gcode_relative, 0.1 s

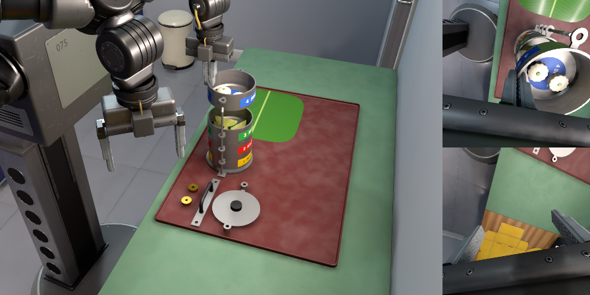R 441 -241 361, 0 0 -100, 76 65 0, 110. L 368 181 261, -1 -1 -100, 100 10 -1, 3. Base. Camera 789 -718 867, -30 70 -64, 92 40 1

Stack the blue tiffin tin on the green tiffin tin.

T2 G91 G1 X0.0 Y0.0 Z-4.3 A-0.1 B-0.2 C0.0 S0.1
